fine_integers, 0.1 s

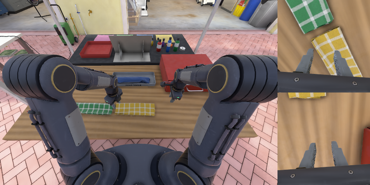R 450 -224 118, 8 0 -100, 100 -2 8, 32. L 421 153 91, 0 0 -100, 84 -55 0, 42. Base. Head 0 52. Camera 48 0 692, 62 0 -78, 0 -100 0
45037,-22438,11788,21992,21633,809,3161,42123,15275,9100,-27616,-14881,5,4183,0,0,0,-13,8997

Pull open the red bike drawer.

46428,-25806,12072,21817,21629,981,3161,42318,15141,9150,-28613,-12852,15,4183,0,-2,0,-10,8996
